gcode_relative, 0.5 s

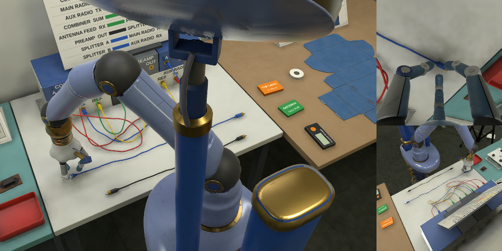R 413 303 35, 0 3 -100, 4 100 3, 26, tips 0 -21 147, 18 10 146, -18 10 146. Base. Camera -390 350 1024, 59 -34 -73, -49 -87 2

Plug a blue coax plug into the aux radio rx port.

G91 G1 X0.1 Y-1.7 Z-13.5 A0.0 B0.0 C-0.5 S26.4
